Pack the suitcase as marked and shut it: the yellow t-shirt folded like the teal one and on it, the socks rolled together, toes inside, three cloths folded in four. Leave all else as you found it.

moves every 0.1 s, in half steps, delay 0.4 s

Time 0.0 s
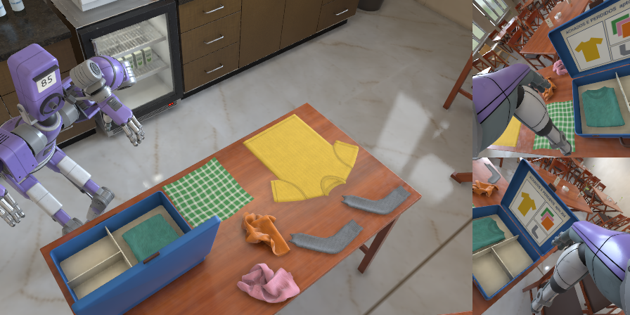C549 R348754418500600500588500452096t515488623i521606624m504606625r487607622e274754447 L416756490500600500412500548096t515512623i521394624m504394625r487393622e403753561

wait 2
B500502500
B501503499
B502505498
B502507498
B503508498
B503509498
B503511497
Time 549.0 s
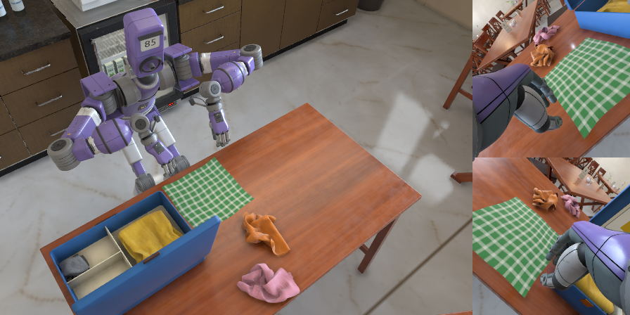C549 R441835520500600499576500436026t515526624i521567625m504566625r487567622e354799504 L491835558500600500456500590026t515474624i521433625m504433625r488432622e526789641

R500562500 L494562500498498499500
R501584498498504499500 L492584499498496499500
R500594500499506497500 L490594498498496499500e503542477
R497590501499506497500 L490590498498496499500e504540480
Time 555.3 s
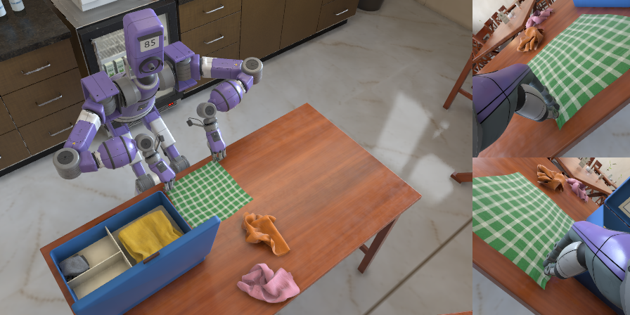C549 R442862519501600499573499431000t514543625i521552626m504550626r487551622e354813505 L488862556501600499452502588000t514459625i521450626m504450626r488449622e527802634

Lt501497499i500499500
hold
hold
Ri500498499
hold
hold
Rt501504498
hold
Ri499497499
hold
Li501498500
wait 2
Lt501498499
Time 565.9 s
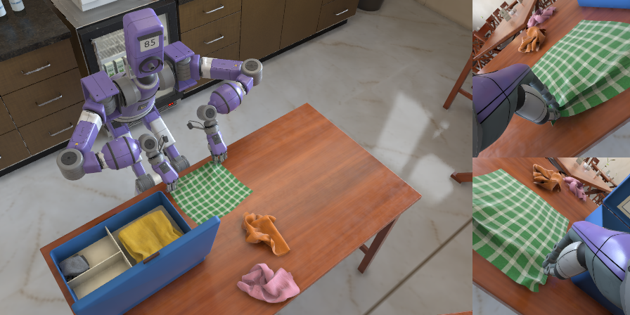C549 R445861517501600500570499429000t514542625i522549625m504548625r488547622e357813504 L489861552500600500450501586000t516462625i521447626m503451627r487453621e527801630

R500502500
hold
hold
hold
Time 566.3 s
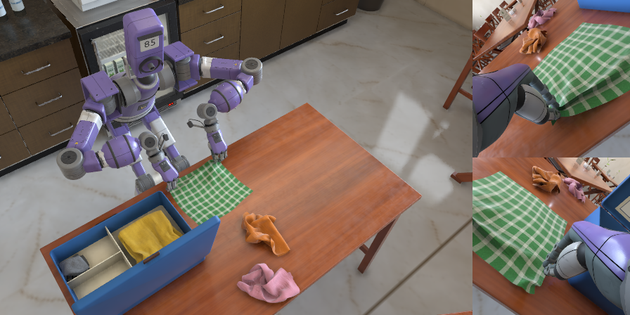C549 R445858517500600500570500429000t514541625i521551626m504550626r488551622e358812504 L489859552500600500450500586000t516462625i521447626m503451627r487453621e527800630

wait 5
Rt501503499
hold
hold
Rm500500499
hold
hold
Rt501504499i500498499
hold
hold
Rt501504498
hold
Rm500499500
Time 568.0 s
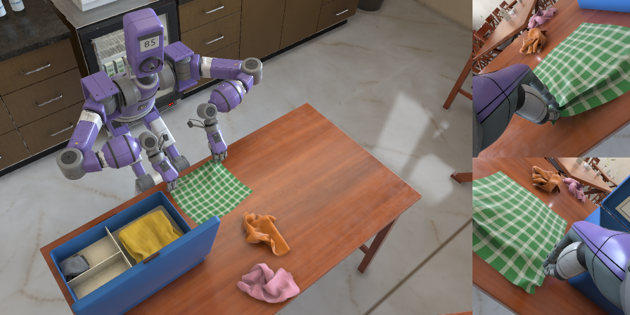C549 R445859517500600500570500429000t514542624i521551626m504550625r488551622e358812504 L489859552500600500450500586000t516462625i521447626m503451627r487453621e527800630

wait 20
R504502506500502500500t501503499i500499499m500501500r500501500
R507504514498504499500t500493501i501508501m500508501r499509501
R509506515498504499500t500479501i502521502m499520502r500517501
R506506511499504497500t501476501i502529501m500524501r500525500
R502508505t500478499i499520499m501517499r501518499
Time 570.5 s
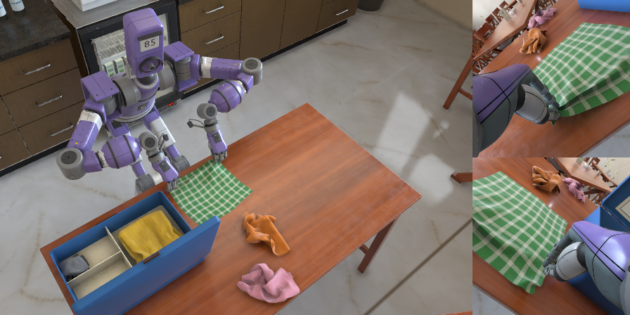C549 R445859517500600500570500429000t514542624i522551626m504550625r488551622e358812504 L489859552500600500450500586000t516462625i521447626m503451627r487453621e527800630

R500508504500502500500t500488499i498511498m501513498
R502508501m500507499r500506499
R500508500i499501500m500505500
R500510500e498498499
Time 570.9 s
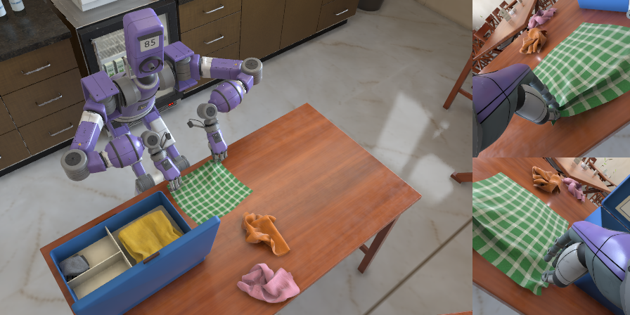C549 R447860520501600499568498426035t515523625i523574627m503570626r487571623e362814504 L489859552500600500450500586000t516462625i521447626m503451627r487453621e527800630

R500510500t501500500
R500508500
R500508500
R500508500
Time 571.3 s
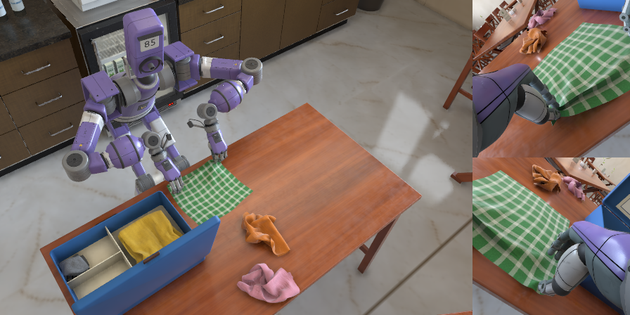C549 R447862520501600499567498426050t514514624i521580625m504579625r488579621e362815504 L489859552500600500450500586000t516462625i521447626m503451627r487453621e527800630

R500508500
R500510500
R500512500
R500510500
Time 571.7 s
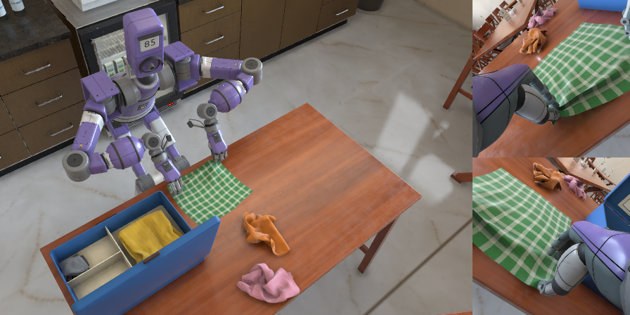C549 R447864520501600499567498426051t515514624i521579626m504579625r488580621e362815504 L489859552500600500450500586000t516462625i521447626m503451627r487453621e527800630

R500510500
hold
hold
R501502498t500503501i500497500m500497500r500497500
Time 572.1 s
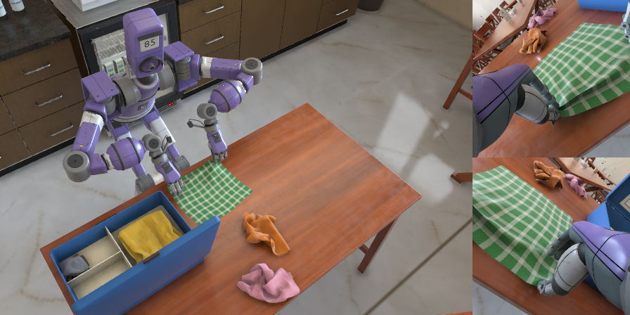C549 R447866520501600499567498426050t515514624i521579626m504579625r488580621e362816504 L489859552500600500450500586000t516462625i521447626m503451627r487453621e527800630

Rt500505500i500495499m500495500r500495500
R501502498i500495500
R501502496t500505500i500495500m500495500r500495500
R503502497t500504500i500496500m500495500r500495500
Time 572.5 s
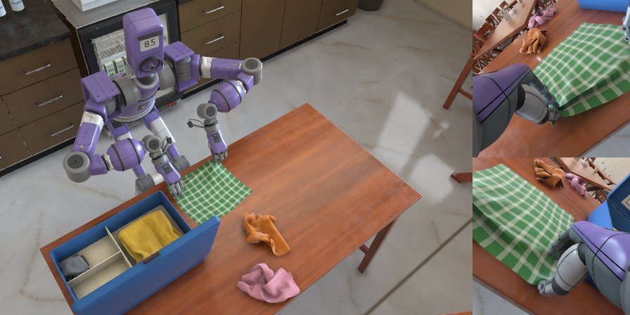C549 R447867520501600499567499426050t515514624i521579626m504579625r488580621e362817504 L489859552500600500450500586000t516462625i521447626m503451627r487453621e527800630

R503502497t500504500i500495500m500495500r500495500
R501502496t500504500i500495500m500495500r500495500
R501502496t500505500i500495500m500495500r500495500
R501502496i500495500m500495500r500495500
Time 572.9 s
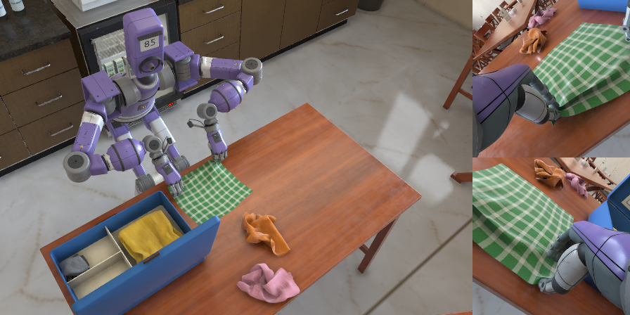C549 R447867519501600499567499426041t515518624i521573626m504574625r488574621e362817504 L489859552500600500450500586000t516462625i521447626m503451627r487453621e527800630

R501502496t500505500i500495500m500495500r500495500
R501502496t501505500i500495500m500495500r500495500
R501502496t500505500i500495500m500495500r500495500
R503502497t500506500i500495500m500495500r500495500
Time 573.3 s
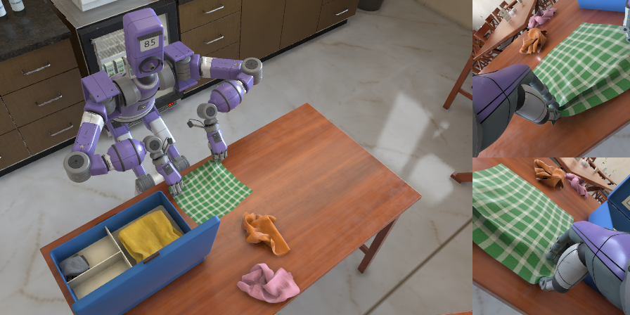C549 R448867519501600499567499426032t515521624i521567625m504567625r488568621e362817504 L489859552500600500450500586000t516462625i521447626m503451627r487453621e527800630

R503502497t500506500i500495500m500495500r500495500
R501502496t501506500i500494500m500495500r500495500
R501502496t501507500i500494500m500495500r500495500
R501504496t500507500i500494500m500495500r500495500
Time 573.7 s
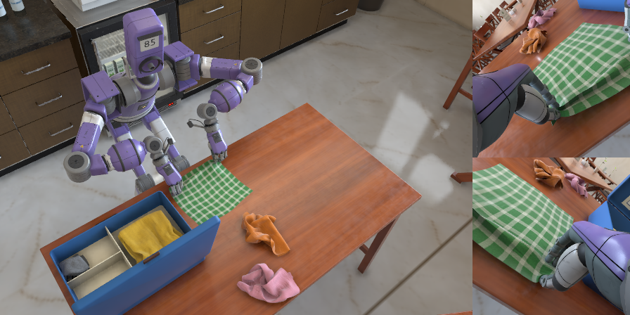C549 R448867519501600499567499426021t514525625i521561626m504560625r488561621e363817504 L489859552500600500450500586000t516462625i521447626m503451627r487453621e527800630

R503504497t500507500i500494500m500495500r500495500
Rt500508499i500493499m500495500r500495500
Rt500509499i500494498m500495500r500495500
Rt501510499m500495500r500495500
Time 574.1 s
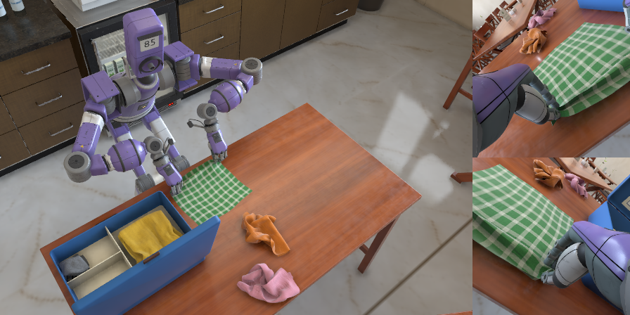C549 R449867518501600499567499426010t515530625i521554626m504554625r488555622e363817504 L489859552500600500450500586000t516462625i521447626m503451627r487453621e527800630

Rt501510498i499496499m500498499
Rt501516496i499494498m500497498
Rt502519494i499492497m500495497
hold
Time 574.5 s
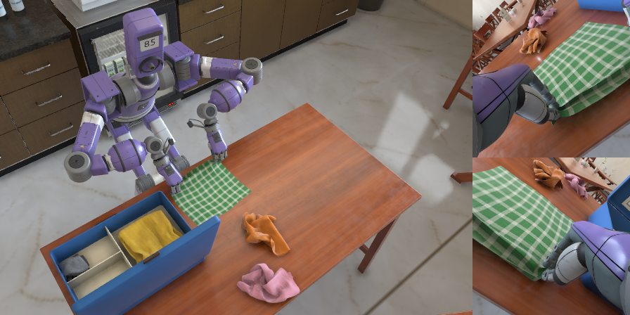C549 R449866518501600499567499426003t514531626i521549625m504550626r488549622e363817504 L489859552500600500450500586000t516462625i521447626m503451627r487453621e527800630

hold
hold
hold
hold
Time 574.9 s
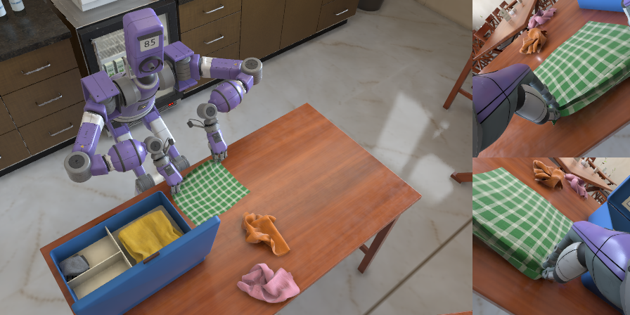C549 R449866518501600499567498426000t515535626i521548625m504549625r488547622e363817504 L489859552500600500450500586000t516462625i521447626m503451627r487453621e527800630

R499500497
R499496497 L503500499
R500488500500498500500 L504496500
R500480500 L504494500
R498474499501498503500 L504492501
R498470499 L504490501
R498466499e500474496 L503486499
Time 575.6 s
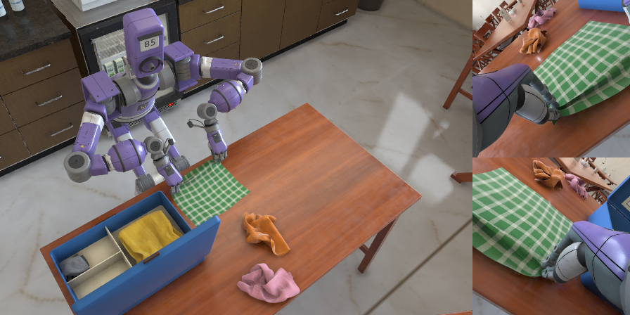C549 R449866518501600499567499426000t515536625i521548625m503547625r488547622e363816504 L490859552500600500450500586000t516462625i521447626m503451627r487453621e527800631

R498462499502498501500 L503480499
R498456499 L504470500
R498448499 L506458500
R496440500 L507446499e499470508
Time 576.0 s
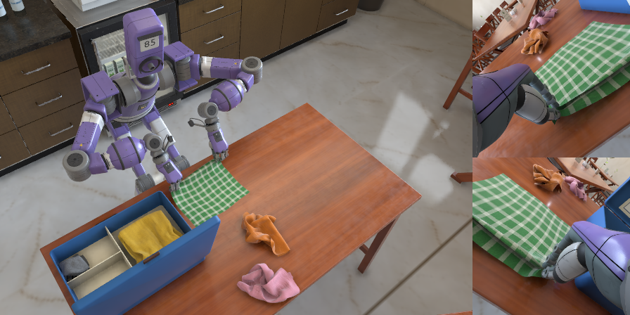C549 R449860518500600500568500427000t515536625i521548625m503547625r488547622e363812503 L490857552500600500450500586000t516462625i521447626m503451627r487453621e527799631

R496436500500498500500e498484499 L504440500e497466507
R496436499e496464500 L504438500e493468508
R497438497 L504440500500498500500e497472507
R497440497 L504442501e497474507
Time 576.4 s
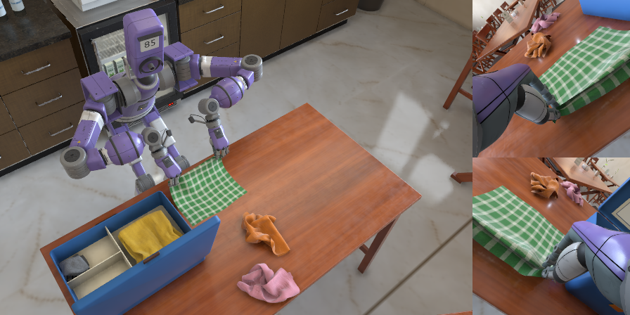C549 R449851518500600500569500428000t516536625i521548625m503547625r488547622e363808503 L491850552500600500450500587000t516462625i521447626m503451627r487453621e527796632

R499442497 L502444501e494470504
R499440497m501497499 L503442499
R498442499 L503442499
R498442499 L502444501
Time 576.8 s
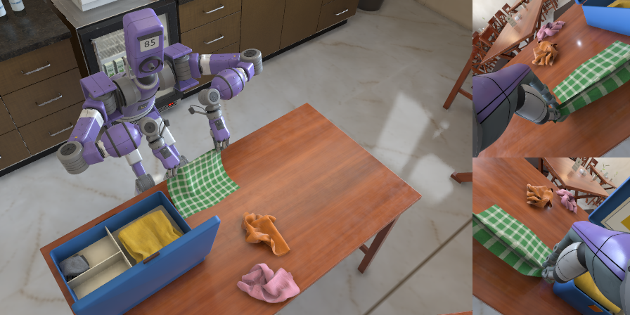C549 R448835518500600500570500428000t516536625i521548625m503547625r488547622e363799503 L492835551500600500449500586000t517462625i521447626m503451627r487453621e525788634

R499442497 L502444501
R499442497 L502440501e497486497
R499444497 L504440501e495488491
R499454497 L504454501e496490494
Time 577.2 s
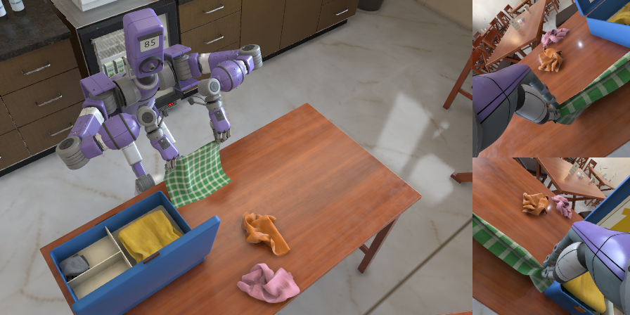C549 R448823518500600500570500428000t516536625i521548625m504547625r488547622e364793503 L492823551500600500449500586000t517462625i521447626m503451627r487453621e524782634

R499466497 L502466501
R499482497 L502482501
hold
hold
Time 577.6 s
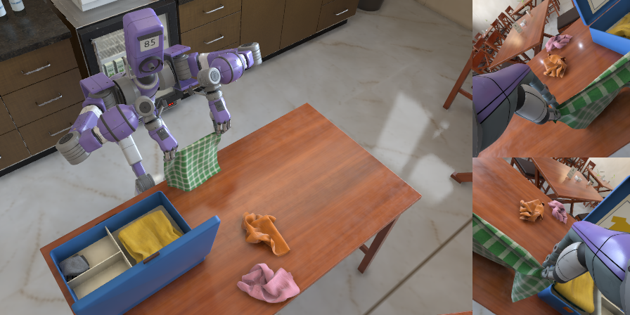C549 R448810518500600500570500428000t516536625i521548625m504547625r488547622e366787504 L492810551500600500449500586000t517462625i521447626m503451627r487453621e523779633

hold
hold
hold
hold
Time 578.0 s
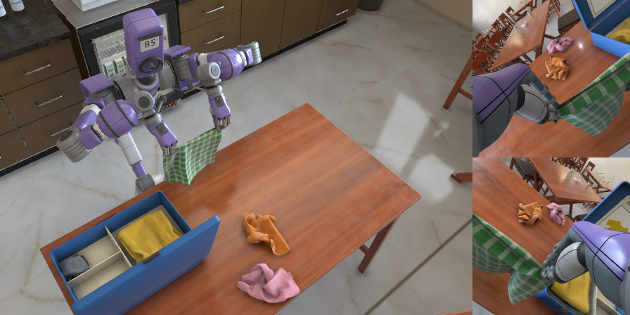C549 R448807518500600500570500428000t516536625i521548625m504547625r488547622e367786504 L492807551500600500449500586000t517462625i521447626m503451627r487453621e523778632

hold
hold
hold
hold
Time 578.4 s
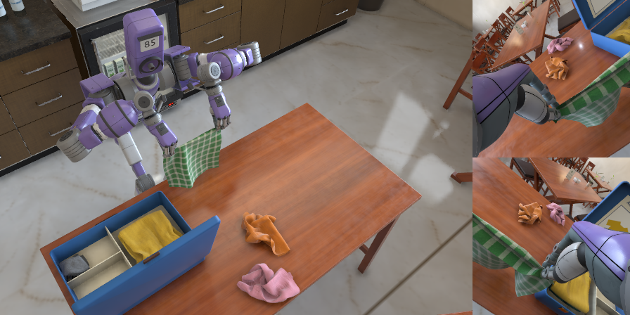C549 R448807518500600500570500428000t516536625i521548625m504547625r488547622e367786504 L492807551500600500449500586000t517462625i521447626m503451627r487453621e523778632

hold
hold
hold
hold
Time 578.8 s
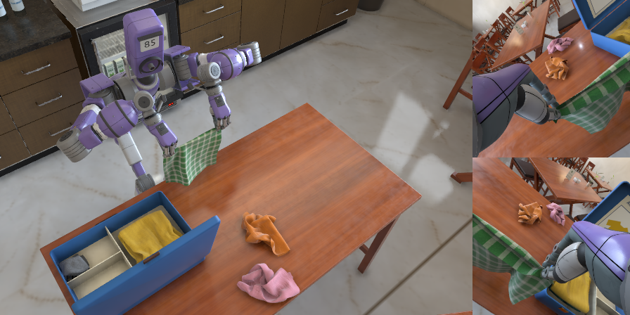C549 R448807518500600500570500428000t516536625i521548625m504547625r488547622e367786504 L492807551500600500449500586000t517462625i521447626m503451627r487453621e523778632

hold
hold
hold
hold
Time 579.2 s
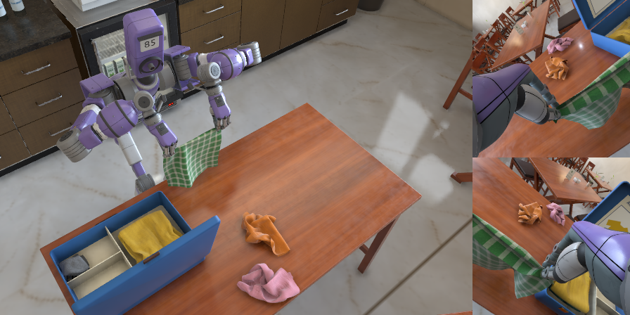C549 R448807518500600500570500428000t516536625i521548625m504547625r488547622e367786504 L492807551500600500449500586000t517462625i521447626m503451627r487453621e523778632

hold
R501504498 L504502500
R506512490 L509512493
R513524479 L516522483
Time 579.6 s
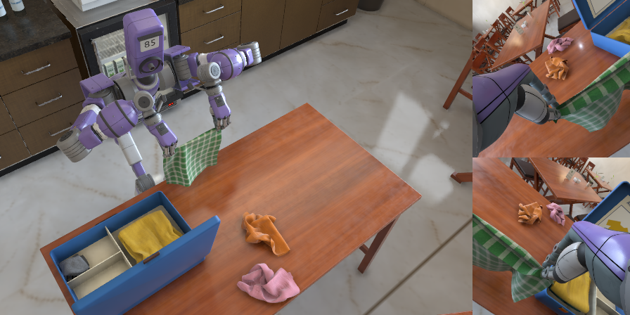C549 R448807518500600500570500428000t516536625i521548625m504547625r488547622e367786504 L492807551500600500449500586000t517462625i521447626m503451627r487453621e523778632

R521530470 L525528471
R527530461 L532530463
R531526456e508512497 L534528460
R532524453 L535526456
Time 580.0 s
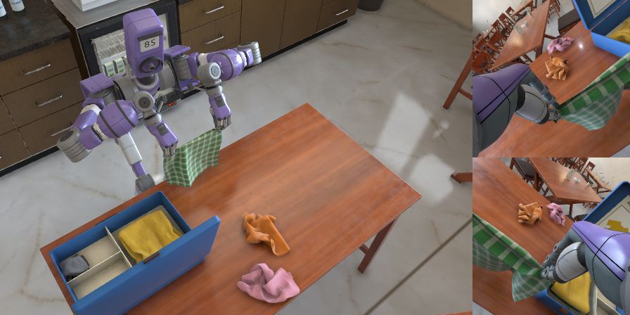C549 R449808517500600500570500428000t516536625i521548625m504547625r488547622e367788504 L493808550500600500449500586000t517462625i521447626m503451627r487453621e523779632

R532526453 L537526457
R531528454 L536526459
R531530454 L534528458
R529532456 L534530460e499514480
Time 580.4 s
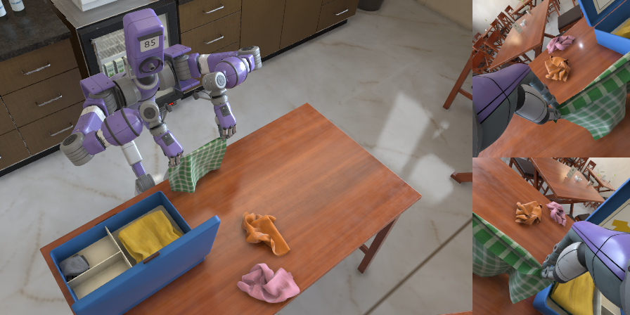C549 R455813509500600501570501428000t516536625i521548625m504547625r488547622e370790503 L499814542500600500449500586000t517462625i521447626m503451627r487453621e524783627

R529534456498500499500 L534534460e497510480
R530536458 L535536460
R527534459 L533536461
R527536459 L532536463
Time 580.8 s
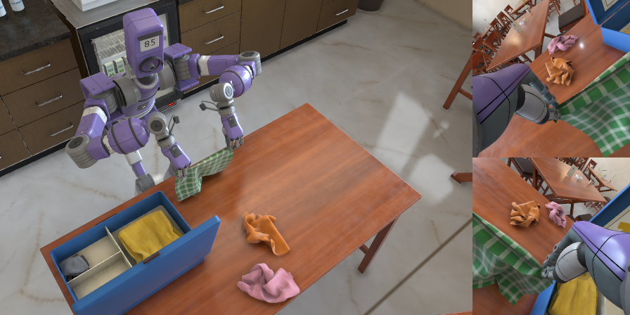C549 R462819499500600501570501428000t516536625i521548625m504547625r488547622e374794503 L506819533499600500449499586000t517462625i521447626m503451627r487453621e523786622

R527538459e517514500 L531538465
R527542459e519512501 L532540463
R525542460 L529542464
R524544462 L529544466
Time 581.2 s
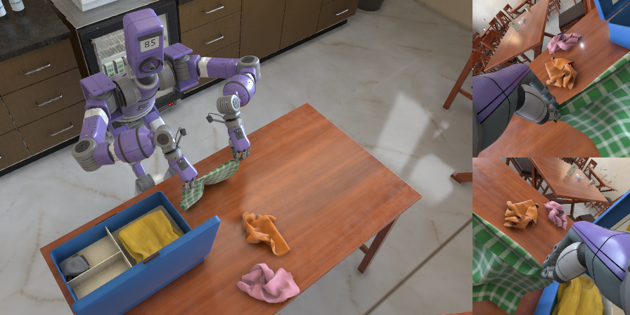C549 R469826491500600501570500429000t516536625i521548625m504547625r488547622e379798502 L512826524499600500449499586000t517462625i521447626m503451627r487453621e523789617

R523544464 L528544468
R523546464 L530546469
R522546466 L528546468
R522550466 L527548470
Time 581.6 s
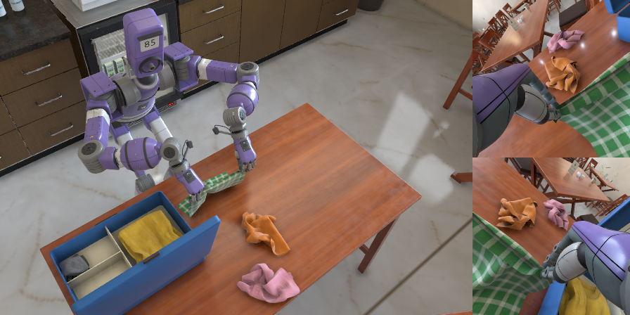C549 R474833484500600501570500428000t516536625i521548625m504547625r488547622e382800503 L518833517499600500449500586000t517462625i521447626m503451627r487453621e522792612

R521550465 L526548472e489516474
R519550469 L525548471
R515540474 L522540479
R510530480 L516530487
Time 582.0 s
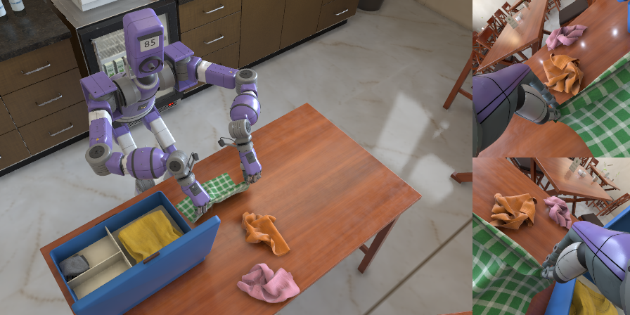C549 R480843476500600501570500429000t516536625i521548625m504547625r488547622e389806504 L524844509499600500449499586000t517462625i521447626m503451627r487453621e519799605

R503516488 L509516493
R498510495
hold
hold
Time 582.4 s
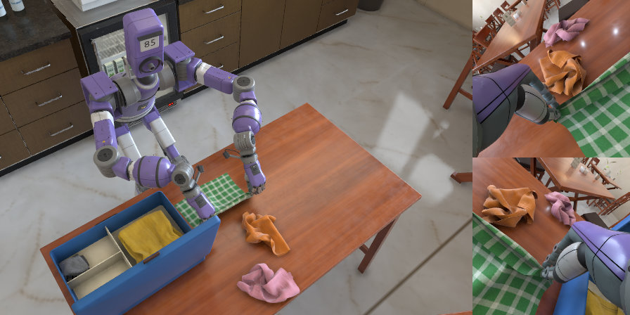C549 R484852470500600501570500428000t516536625i521548625m504547625r488547622e394809505 L528852504499600500449499586000t517462625i521447626m503451627r487453621e517802600

R491500507 L497500512
R484496517 L489496521
R476494527e469492492 L481494531
R472496532 L475494535
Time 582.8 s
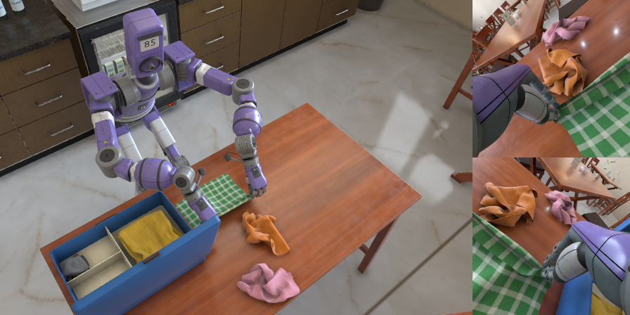C549 R485853470500600500570500428000t516536625i521548625m504547625r488547622e394810505 L528853503499600500449500586000t517462625i521447626m503451627r487453621e517802600

R471498534 L474498537
R471504536 L474502537
R471508536 L474508537
R469512535 L473512539
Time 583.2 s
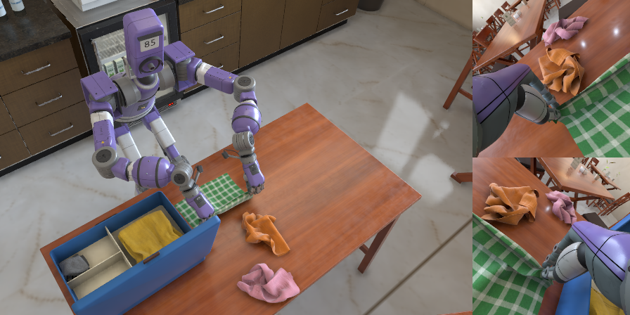C549 R481852474501600500570500428000t516536625i521548625m504547625r488547622e388809504 L525852508500600500449500586000t517462625i521447626m503451627r487453621e520801605

R471514534 L474514537e510498528
R472518532 L475516535e508498523
R472522532 L477522536e508506527
R475526531 L478524532e507510525
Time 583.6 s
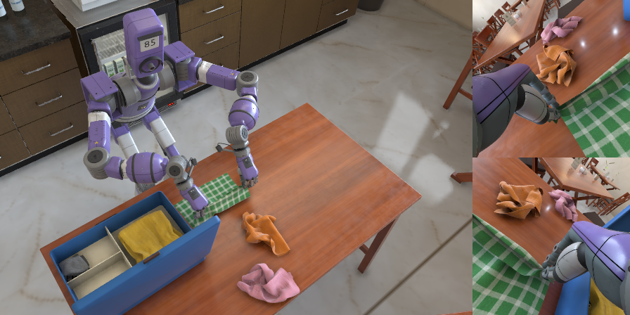C549 R475852482501600500570500428000t516536625i521548625m504547625r488547622e381810503 L519853516500600500449500586000t517462625i521447626m503451627r487453621e522802612

R480524522 L483522526e505508515
R485520516 L488522519
R493512508 L496512511
R497506503
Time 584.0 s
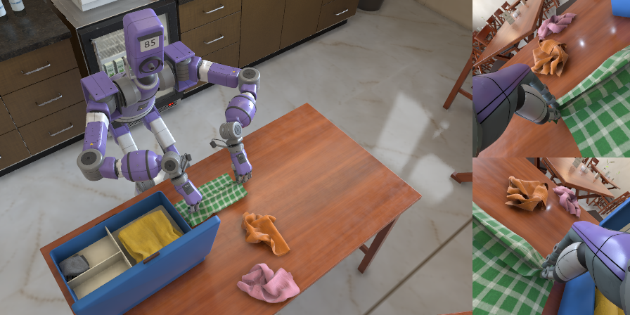C549 R470856490501600500570499428000t516536625i521548625m504547625r488547622e375812503 L513856523500600500449500586000t517462625i521447626m503451627r487453621e524802617

hold
hold
hold
R494506500500502500500 L496506505
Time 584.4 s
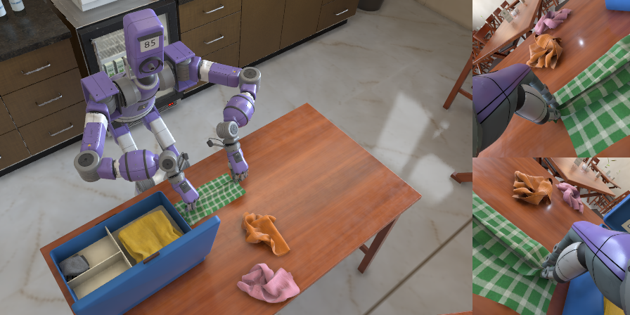C549 R467859493501600500570500428000t516536625i521548625m504547625r488547622e374813503 L511859526500600500449500586000t517462625i521447626m503451627r487453621e525803619

R488510502498504499500 L489510511498496499500
R485514505498508499500 L488512513498494499500
R485516505498508499500e491500501 L488514513499494497500
R488518502498506499500 L492518510
R490518498497504501500 L495520507500496500500
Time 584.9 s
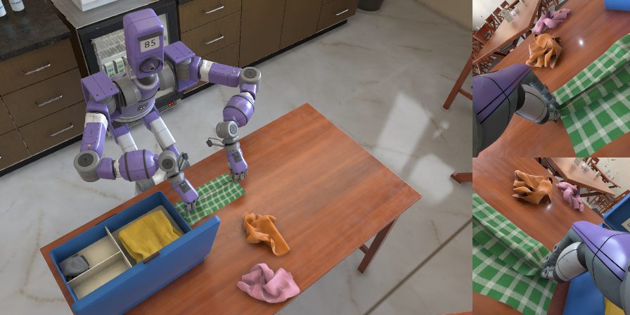C549 R466860493501600500569499427000t516536625i521548625m504547625r488547622e373814503 L510860527500600499448501586000t517462625i521447626m503451627r487453621e525804619

R492522499499504502500 L500522504500496500500
R494522498500504500500 L501522503500496500500
R494520498500504500500 L501520503
R494514498 L501514503501498498500
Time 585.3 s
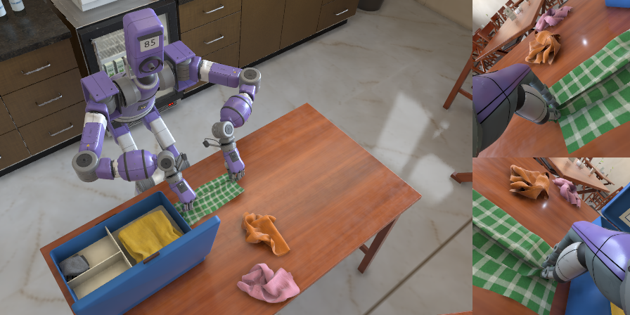C549 R464862494502600499566498425000t516536625i521548625m504547625r488547622e372814503 L508862529501600498446502584000t517462625i521447626m503451627r487453621e525805620

R496510499 L503510503
L503508503
hold
hold
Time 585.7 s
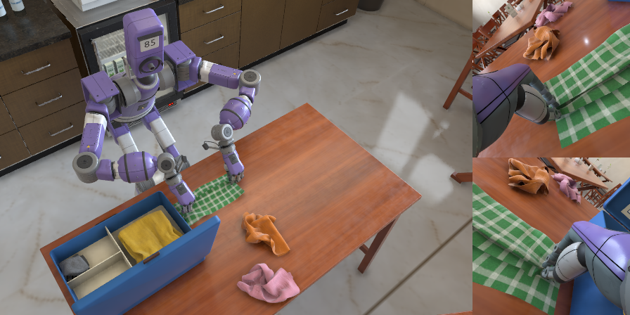C549 R464866494502600499564498423000t516536625i521548625m504547625r488547622e371816503 L507866529501600498444502583000t517462625i521447626m503451627r487453621e525807619

R496504499 L500506504
R495504502t500510496i499498499m500503499r499506501 L500506506t499493497i500503498m501499498r499495501
R492506503t499495499i500514502m500514501r499514502 L499506508t498508499i500490500m500489500r499486501
R492506503t499482499i500526501m500526502r500529500 L499506508t498520499i500482500m500475499r499475502
R494504504t500478500i500527501m500527501r500523500 L497506507t497523500i500478500m500479500r500478500
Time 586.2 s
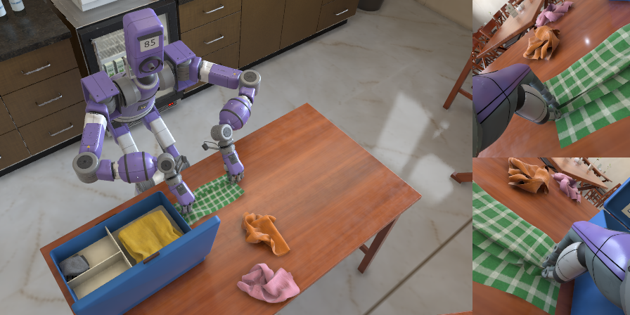C549 R464866494502600499564498423000t516536625i521548625m504548626r488547622e371816503 L507866529501600498444502583000t517462625i521447626m503451627r487453621e525808619

R496502505i500521499m500518499r501514499 L496502505t499517500m501487499r501486499
R496504505t500492500i500513498m500512498r501508499 L498502506i500491499m501492499r501491498
R496502505i500505499m500504499 L498502506t500502500i500495499
R496500505i500501499m500501500 L496500505i500498499
